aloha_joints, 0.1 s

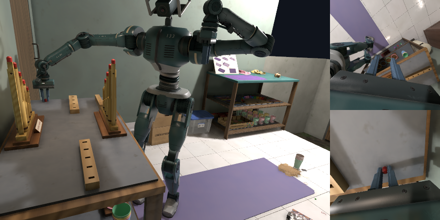R joints 84 74 -120 60 -72 59 -68, 388 -628 28, 0 0 -100, 75 -66 0, 15. L joints 110 75 -77 123 -66 114 -35, 316 315 365, 0 0 -100, 100 2 0, 31. Torso joints 431. Base. Camera 1231 541 456, -87 -37 -33, -42 90 8
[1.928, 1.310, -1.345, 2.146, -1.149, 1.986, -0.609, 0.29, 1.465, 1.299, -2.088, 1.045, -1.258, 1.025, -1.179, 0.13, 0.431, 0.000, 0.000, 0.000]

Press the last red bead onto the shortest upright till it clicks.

[1.928, 1.311, -1.345, 2.146, -1.150, 1.986, -0.610, 0.29, 1.556, 1.359, -2.074, 1.155, -1.351, 1.096, -1.100, 0.00, 0.431, 0.000, 0.000, 0.000]
